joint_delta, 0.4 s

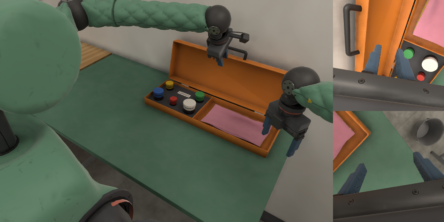R joints 108 62 -106 123 -84 86 -92, 641 -297 148, 0 0 -100, -47 -88 0, 91. L joints 100 29 -90 103 70 -84 -15, 842 -3 249, 51 0 -86, -86 0 -51, 28. Torso joints 548. Camera -16 -333 714, 64 44 -63, 57 -82 1

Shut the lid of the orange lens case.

R517540497546506514369510 L509494500470453522483500 T499
